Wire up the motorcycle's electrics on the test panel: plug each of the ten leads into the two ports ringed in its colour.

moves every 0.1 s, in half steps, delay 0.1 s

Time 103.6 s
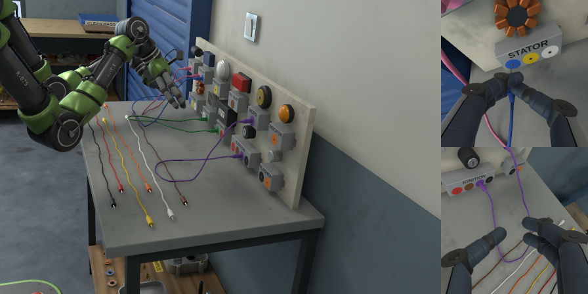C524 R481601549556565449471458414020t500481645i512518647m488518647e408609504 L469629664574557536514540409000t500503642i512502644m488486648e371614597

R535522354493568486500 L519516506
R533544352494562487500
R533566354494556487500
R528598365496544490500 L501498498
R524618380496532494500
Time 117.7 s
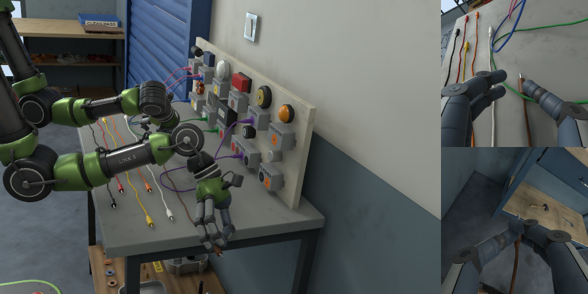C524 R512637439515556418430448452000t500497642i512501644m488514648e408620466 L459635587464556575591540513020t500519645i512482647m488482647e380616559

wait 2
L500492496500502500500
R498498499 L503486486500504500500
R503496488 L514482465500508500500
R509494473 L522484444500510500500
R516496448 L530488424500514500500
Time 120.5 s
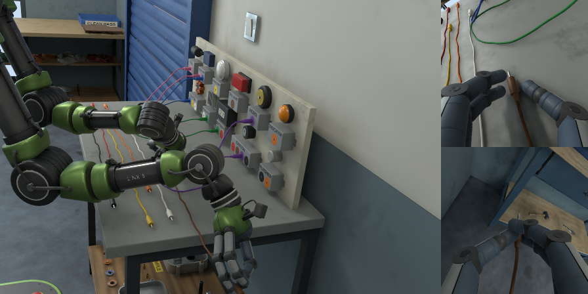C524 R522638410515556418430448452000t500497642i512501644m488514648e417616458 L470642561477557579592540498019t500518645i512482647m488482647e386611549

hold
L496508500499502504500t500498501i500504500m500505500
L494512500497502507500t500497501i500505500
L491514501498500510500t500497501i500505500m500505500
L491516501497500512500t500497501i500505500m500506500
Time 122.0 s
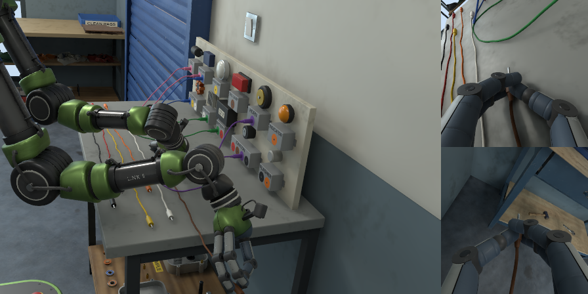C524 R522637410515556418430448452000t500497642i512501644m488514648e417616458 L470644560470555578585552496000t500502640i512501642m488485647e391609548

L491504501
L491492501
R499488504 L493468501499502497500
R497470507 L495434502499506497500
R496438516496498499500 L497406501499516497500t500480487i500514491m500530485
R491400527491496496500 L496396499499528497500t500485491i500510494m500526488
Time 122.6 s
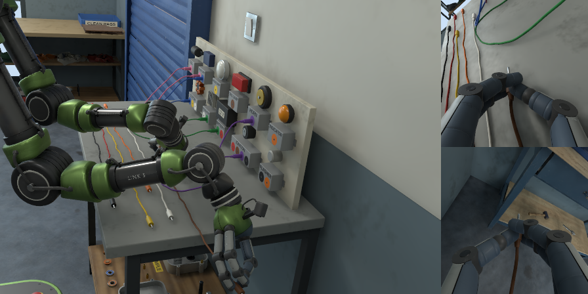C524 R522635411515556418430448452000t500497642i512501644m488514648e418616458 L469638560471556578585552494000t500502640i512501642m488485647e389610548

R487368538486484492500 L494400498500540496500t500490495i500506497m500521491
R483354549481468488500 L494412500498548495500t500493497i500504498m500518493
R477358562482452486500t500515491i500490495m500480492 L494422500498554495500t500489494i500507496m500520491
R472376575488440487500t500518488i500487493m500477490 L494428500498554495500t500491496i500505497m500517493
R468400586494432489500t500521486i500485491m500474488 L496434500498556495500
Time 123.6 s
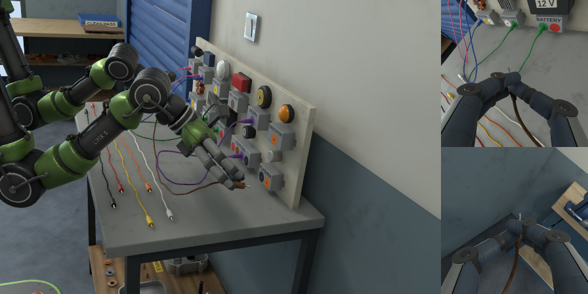C524 R515598438569544442465450421000t500498641i512498643m488514648e405620460 L470609560527559576567545441000t500504641i512499644m488487647e376617553

R466490607508420497500i500482488 L521450506498554495500
R467492610508420497500 L529454507498556495500
R465492615508422497500 L540462512498556495500
R464490623507424499500 L551470514498556495500
R462490638507430503500 L567478516496554494500
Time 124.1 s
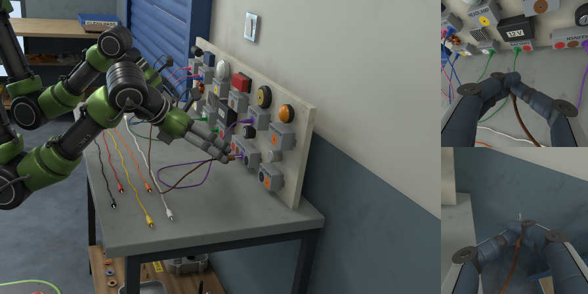C524 R509595463590543493515454412000t500498641i512498642m488514648e399622460 L477599561558558557538542418000t500504641i512499644m488487647e377617558

R461488657504442510500 L582486520496550494500
R468488672501458520500 L598498524498540495500
R479490681495474524500 L607512530500526496500
R503498665493488523500 L605524533499514497500t500488494i500508496m500518493
R533508632495494517500 L592530533t500485491i500510494m500520491
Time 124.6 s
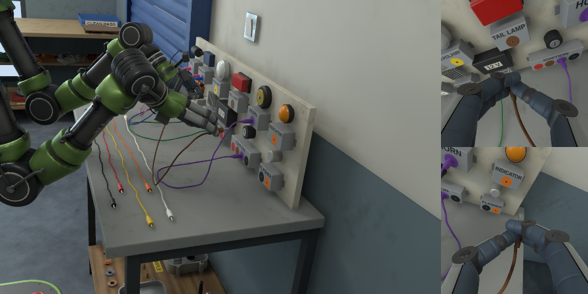C524 R503593496583551522546458422000t500498641i512498642m488514648e408620465 L496598564573557537515540410000t500503641i512499644m488487647e387613564

R550512591497498512500 L571526528t500482489i500513493m500524489
R550512552 L548518519t500480487i500515491m500527486
R536508527 L528510511t500477484i500517489m500530484
Rt500523484i500483489m500468483 L513502505t500481488i500513492m500526487
Rt500519488i500487492m500472486 Lt500486492i500508495m500521490
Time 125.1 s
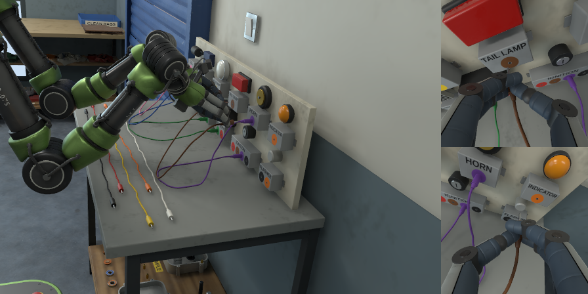C524 R512596511579557522550460423000t500498641i512498642m488514648e416617470 L508602569574557536513540409000t500503641i512501643m488487647e392610565

R502498501t500514492i500492495m500476489 L499500502t500491496i500504498m500517493
Rt500509496i500496498m500481492
hold
hold
hold
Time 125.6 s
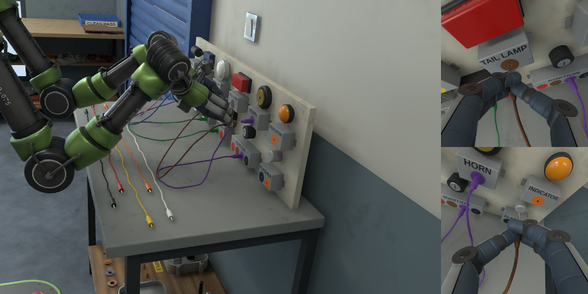C524 R513596511579557522550460423000t500497642i512500644m488514648e417616471 L509603569574557536513540409000t500504642i512500644m488487647e392610565

L498498499499500504500
L501498498497500507500
L503498499496502511500
L504496501496502511500
L507496505496502509500
L509498506
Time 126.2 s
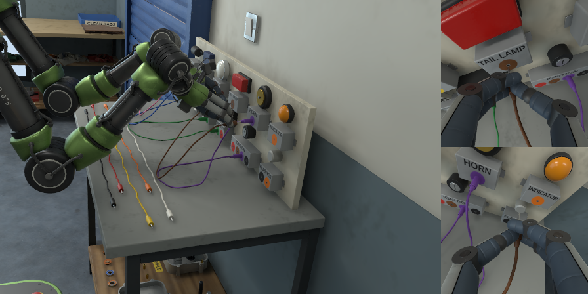C524 R513596511579557522550460423000t500497642i512500644m488514648e417616471 L510603569571561534511539408000t500504642i512500644m488487647e395608566

L509498506
L507498503
hold
hold
hold
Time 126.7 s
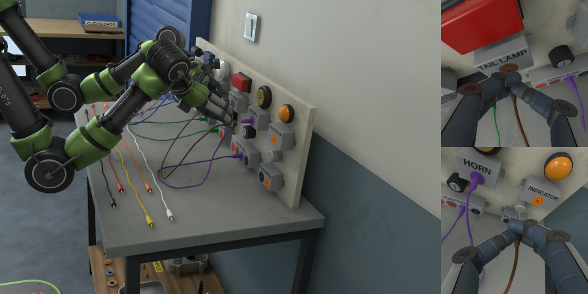C524 R513596511579557522550460423000t500497642i512500644m488514648e417616471 L512603570570563533509538408000t500504642i512500644m488487647e398606566

hold
hold
L503498503
L507498505
L510498506
L512500507t500487493i500509495m500520491
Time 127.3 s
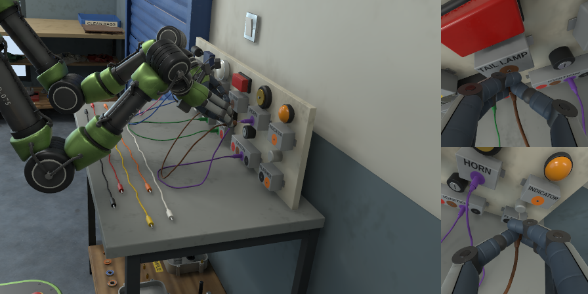C524 R513596511579557522550460423000t500497642i512500644m488514648e417616471 L512602570570563533509538408000t500504642i512500644m488488647e398606566

L512500509t500483490i500512493m500523489
L513500510t500480488i500514492m500525488
L515500510t500477485i500516490m500528486
L515500510t500474482i500518488m500530484
R499500502 L513500510t500473481i500518488m500531483
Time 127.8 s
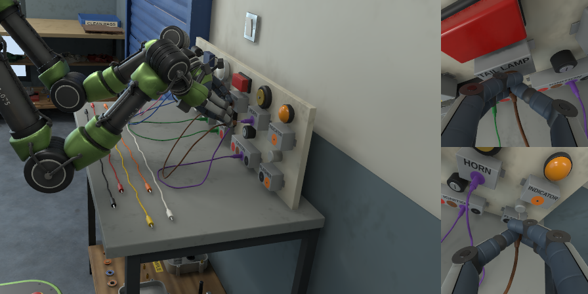C524 R513596511579557522550460423000t500497642i512500644m488514648e417616471 L515603571570563533509538408000t500503642i512502643m488488647e400605567

Lt500473480
hold
R499500502
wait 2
L500498504
L494498500
L492498499
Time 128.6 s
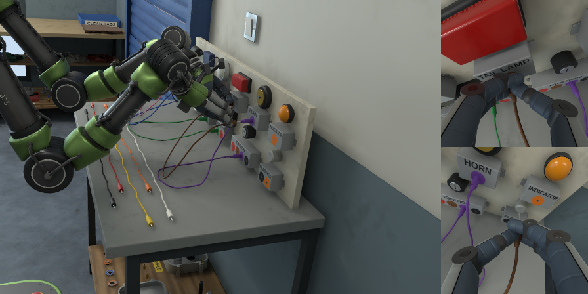C524 R513596511579557522550460423000t500497642i512500644m488514648e417616471 L515603571570564533509538408000t500503641i512503642m488488647e400605567

L492498499
L496498500
L501498503t500477485i500513491m500528486
Lt500479486i500512492m500526487
Lt500483490i500508495m500522490
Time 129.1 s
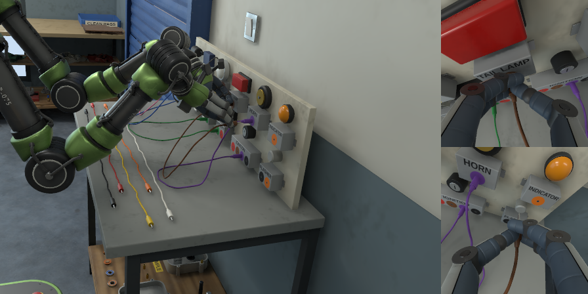C524 R513596511579557522550460423000t500497642i512500644m488514648e417616471 L515603571570563533509538408000t500503641i512503642m488488647e400605567

Lt500485492i500507496m500520491
Lt500481489i500510494m500523489
Lt500478486i500514491m500526487
Lt500475483i500516489m500528485
R496498505 Lt500487492i500508495m500515494
R493498512 Lt500501500i500499500m500501500
R489498528 L494494500t500502500i500498501m500499500
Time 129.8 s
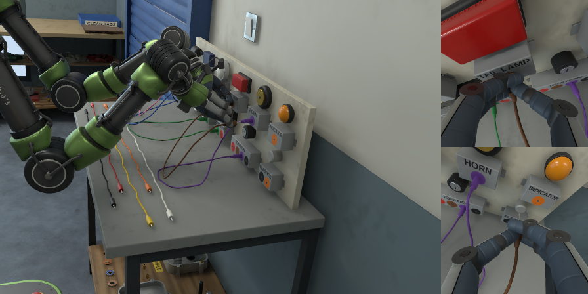C524 R512596512579557522550460423000t500497642i512500644m488514648e417616471 L515603571570563533509538408000t500504642i512501643m488488647e400605567

R483498547 L483484493t500503500i500497500m500497500
R476498566 L456470487t500504501i500496500m500496500
R469498578 L416456477t500509502i500487501m500493500
R466498585 L377456479500498500500t500510503i500486502m500496499
R465498587 L348468493500496500500t500509503i500488503
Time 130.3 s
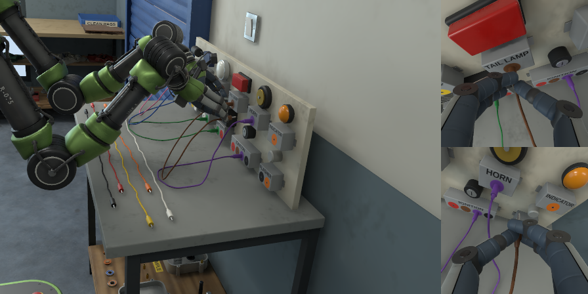C524 R509596524579557522550460423000t500497642i512500644m488514648e415616475 L504597568570563533509538408009t500512643i512491644m488482647e395608566

R467502588 L339488520500484500500t500506502i500492502
R471508590 L348508551502468501500
R476520587 L369520575503450499500t500502501
R482534583 L391526584504438500500m500501500
R491552572 L408526584504430500500t500501500
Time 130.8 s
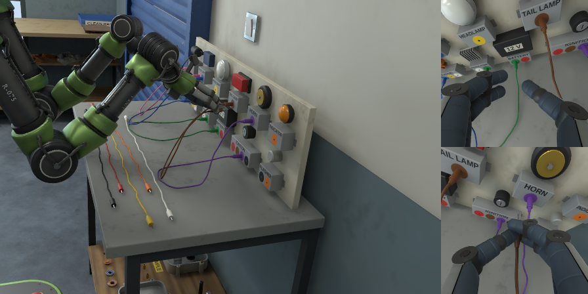C524 R504599542579557522550460423000t500497642i512500644m488514648e413616482 L476598578561562549530539413019t500518646i512483646m488482646e376618566

R500564560 L421524580504426500500
R508574544 L427522574505424498500
R515582532 L432522572505424498500
R522586522 L435522571505424498500
R524588516 L435522571505424498500
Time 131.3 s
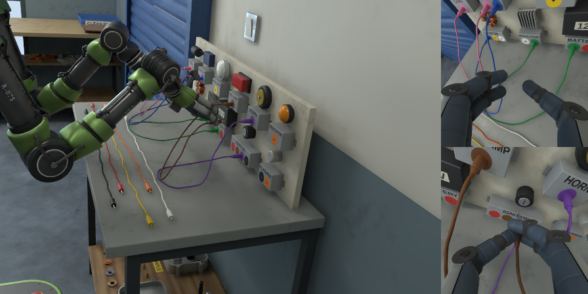C524 R505612551579557522550460423000t500497642i512500644m488514648e410617482 L462602593533560572566540436019t500519645i512483646m488482646e369620565

R527586513 L434524573505424498500
R528584511 L434526575505424498500
R529576509 L432534578503426497500
R529564509t500509496 L429544581503428497500
R524546510 L426566582503434499500
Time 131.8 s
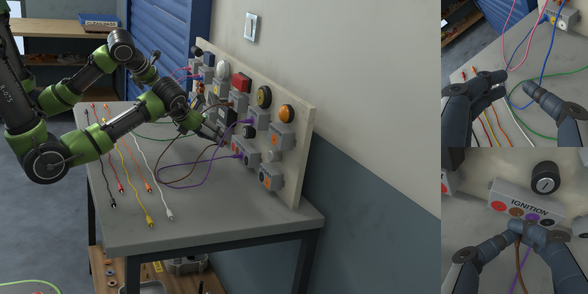C524 R512630553579557522550460423000t500497642i512500644m488514648e409618481 L447609610489558581590540483019t500519645i512483646m488482646e368620566

R520528508 L427592581504442500500
R515514506 L435608571503458499500
L448610555503474499500
L462596536
L474572522
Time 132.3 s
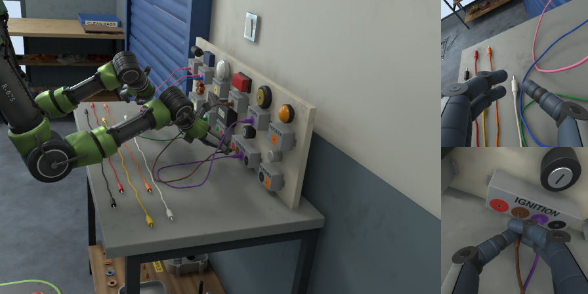C524 R515634555579557522550460423000t500497642i512500644m488514648e410617482 L435629624467557575591540510019t500519645i512483646m488482646e358622568

R498498499 L485546511500500500500
hold
hold
hold
L498500499
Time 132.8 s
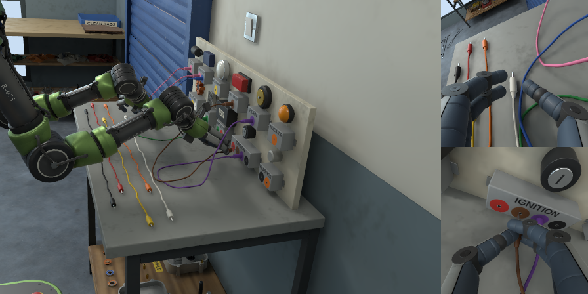C524 R515634555579557522550460423000t500497642i512500644m488514648e410617482 L433635625467557575591540510019t500519645i512483646m488482646e355623568

hold
hold
hold
R499498497
L499498497
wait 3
R501500498499506502500
R503502499499512504500
R501500503498516506500
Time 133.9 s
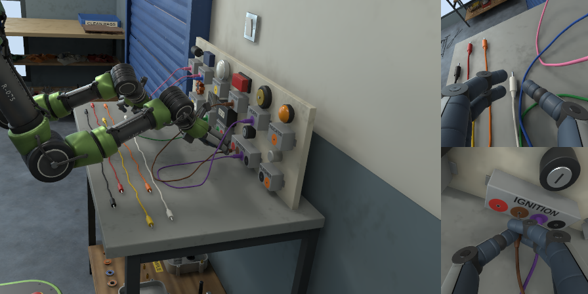C524 R515634555579558521549460423000t500497642i512500644m488514648e411617482 L433635625467557575591540510019t500519645i512483646m488482646e355623568

R502498505498516506500
R505498504499512504500
R509498504
R509498504
R507498503
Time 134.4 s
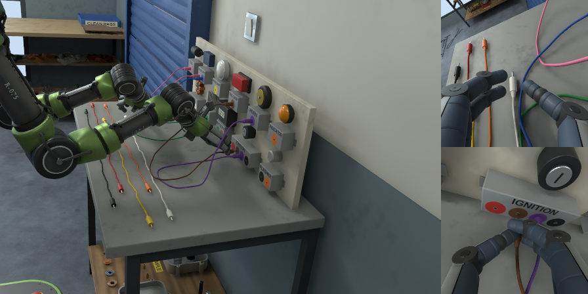C524 R517634555579560513544461419000t500497642i512500644m488514648e413615485 L433635625467557575591540510019t500519645i512483646m488482646e355623568

R506498502
R504498501500500500500
Rt500513493i500491495m500478490
Rt500516491i500488493m500475488
Rt500519488i500485491m500472486
Rt500522486i500483490m500470484
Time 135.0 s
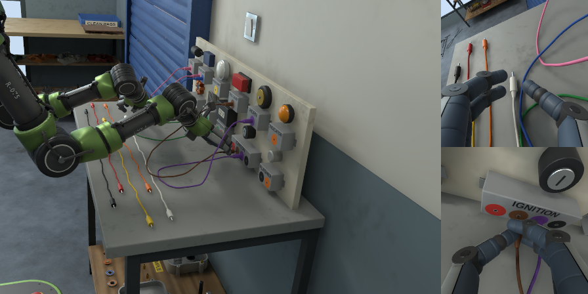C524 R517634556578561513544461419000t500497642i512499643m488513648e413615485 L433635625467557575591540510019t500519645i512483646m488482646e355623568

R504496500t500526482i500480487m500466481
R508496501t500527480i500481487
R513496501m500465480
R516498502
R518498503t500526481
R518498503
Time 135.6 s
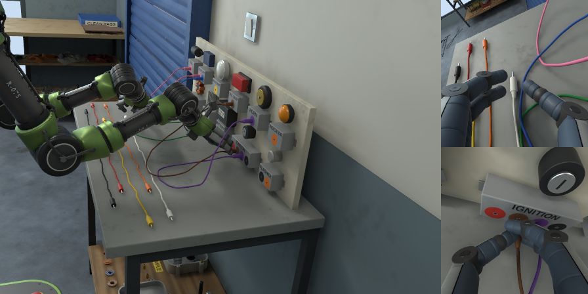C524 R518634556578561513544461419000t500498641i512497642m488514648e414614486 L433635625467557575591540510019t500519645i512483646m488482646e355623568

R521496502
R525496503
hold
R519498501
Rm500467482
